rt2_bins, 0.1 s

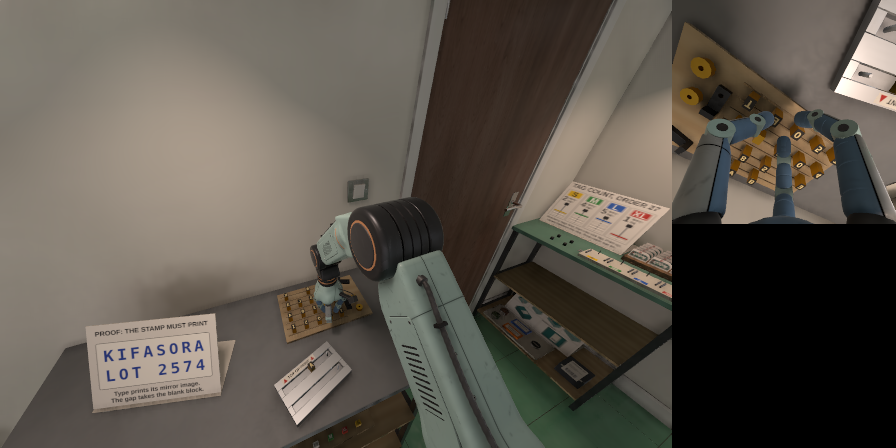R 525 18 68, -2 -3 -100, -13 99 -3, 28, tips 0 -22 146, 19 11 146, -19 11 146. Base. Camera 54 178 726, 80 -31 -52, -36 -93 0

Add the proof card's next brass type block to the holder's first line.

0 139 119 126 126 126 122 205 128 128 128 128 128 128 128 128 128 128 128 128
